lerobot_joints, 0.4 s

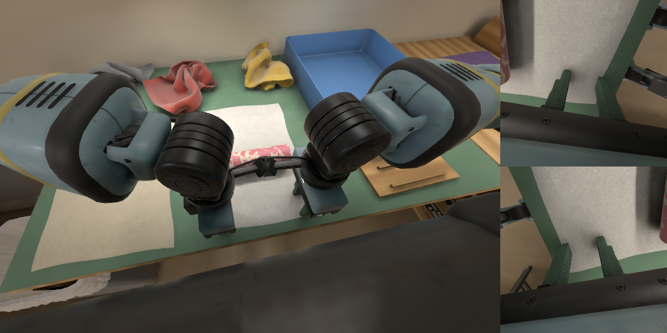R joints 121 44 -90 140 87 -91 8, 335 -152 13, 0 0 -100, 100 -2 0, 36. L joints 129 16 -97 125 91 -83 18, 339 15 13, 0 0 -100, -100 1 0, 36. Torso joints 299. Base. Head -12 58. Camera 213 -14 385, 52 -11 -85, -21 -98 0
{"right_j1.pos": 120.6, "right_j2.pos": 43.6, "right_j3.pos": -89.5, "right_j4.pos": 140.5, "right_j5.pos": 87.3, "right_j6.pos": -90.8, "right_j7.pos": 8.1, "right_grip.pos": 33, "left_j1.pos": 128.8, "left_j2.pos": 15.9, "left_j3.pos": -96.7, "left_j4.pos": 124.9, "left_j5.pos": 91.0, "left_j6.pos": -82.8, "left_j7.pos": 18.2, "left_grip.pos": 33, "t1.pos": 299.4, "forward.pos": 0.0, "left.pos": 0.0, "turn_left.pos": 0.0, "pan.pos": -12.1, "tilt.pos": 57.9}

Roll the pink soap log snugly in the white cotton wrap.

{"right_j1.pos": 120.5, "right_j2.pos": 43.2, "right_j3.pos": -89.8, "right_j4.pos": 139.3, "right_j5.pos": 87.0, "right_j6.pos": -91.1, "right_j7.pos": 7.3, "right_grip.pos": 25, "left_j1.pos": 128.5, "left_j2.pos": 16.1, "left_j3.pos": -97.0, "left_j4.pos": 124.0, "left_j5.pos": 90.6, "left_j6.pos": -82.6, "left_j7.pos": 17.2, "left_grip.pos": 25, "t1.pos": 299.2, "forward.pos": -0.1, "left.pos": -0.2, "turn_left.pos": 0.0, "pan.pos": -12.0, "tilt.pos": 57.8}
